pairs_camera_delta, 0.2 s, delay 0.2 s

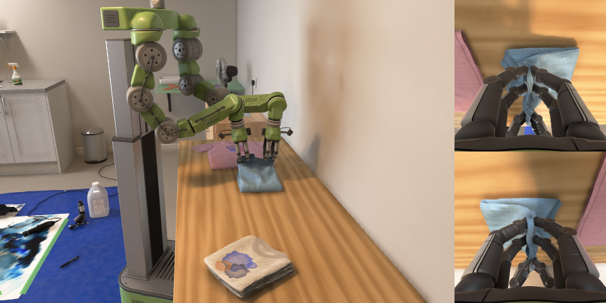R 73 30 1619, 18 92 34, -6 -33 94, 0, tips 18 -5 148, 18 11 147, -18 10 147, -18 -7 148. L 192 27 1624, -8 94 32, 6 33 -94, 0, tips 18 4 147, 18 -11 146, -18 -10 147, -18 7 148. Base. Camera 688, -1 -94 -34

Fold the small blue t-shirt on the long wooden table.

R: position x=+0 y=+3 z=-5 rotation rx=+0.4 ry=+0.0 rz=+0.0 grip=-1 thumb thumb_x=+0 thumb_y=+37 thumb_z=-28 index index_x=+0 index_y=-49 index_z=-39 middle middle_x=+0 middle_y=-49 middle_z=-40 ring ring_x=+0 ring_y=+50 ring_z=-44 | L: position x=+0 y=+3 z=-5 rotation rx=+0.4 ry=+0.0 rz=+0.0 grip=+1 thumb thumb_x=+0 thumb_y=-35 thumb_z=-27 index index_x=+0 index_y=+48 index_z=-38 middle middle_x=+0 middle_y=+49 middle_z=-40 ring ring_x=+0 ring_y=-48 ring_z=-43 | base forward=-2 left=+5 turn_left=+0.0
